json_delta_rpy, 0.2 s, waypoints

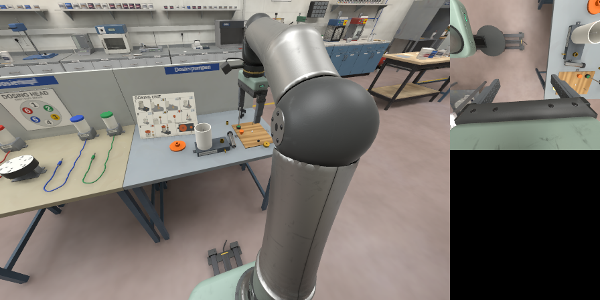R 479 -105 1301, 1 2 -100, 100 7 2, 110. Base. Head -17 41. Camera 14 126 1570, 72 -22 -66, -30 -96 0

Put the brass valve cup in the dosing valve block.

{"arm": {"position": {"x": -0.5, "y": -0.7, "z": 0.1}}, "base": {"forward": 57.3, "left": 0.2, "turn_left": 0.0}}
